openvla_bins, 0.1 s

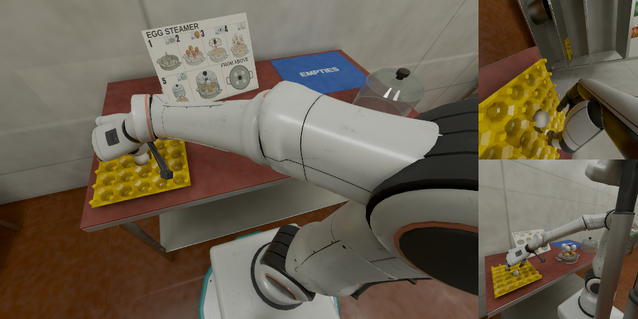R -322 -33 617, -15 -2 99, -96 22 -14, 33, tips 21 29 176, 21 104 178, 9 62 105, -14 57 94, -30 56 85. Base. Camera 565, 0 -60 -80

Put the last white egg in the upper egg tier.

128 132 133 128 128 128 61 128 128 128 128 128 128 128 128 128 128 128 128 128 128 128 128 128 128
